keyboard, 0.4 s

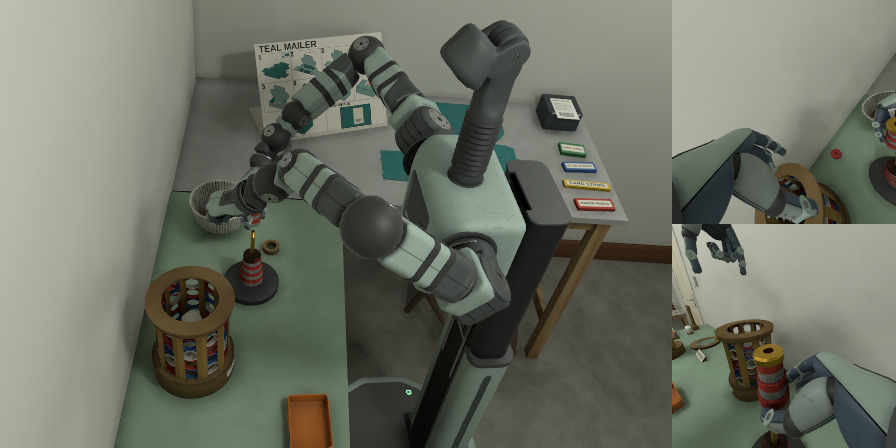R -71 1135 1142, 27 64 -71, -93 -1 -36, 20, tips 12 17 104, 12 62 105, 5 37 53, -8 36 47. L -106 980 967, 4 98 20, 98 -1 -19, 43, tips 13 -1 105, 13 -77 106, 5 -37 62, -8 -34 55. Base. Camera 1368, 8 70 71, 99 -11 0

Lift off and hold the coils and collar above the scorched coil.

R> a15 r6 w39 x15 L> d10 f88 w49 i5 e5 l1 x1
